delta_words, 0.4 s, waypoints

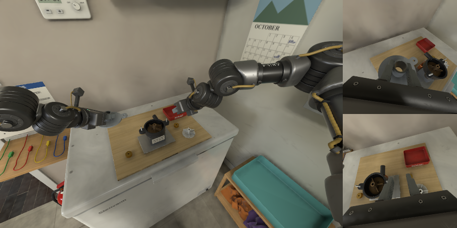R 33 364 492, -41 70 58, 85 5 53, 34. L -273 353 436, 25 57 78, 95 0 -30, 32. Base. Camera 549, 0 62 78, 100 0 0

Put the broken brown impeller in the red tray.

R left 88 down 14 near 78 tipaway 10 ccw 3 tipleft 3 L left 1 tipaway 0 close 32
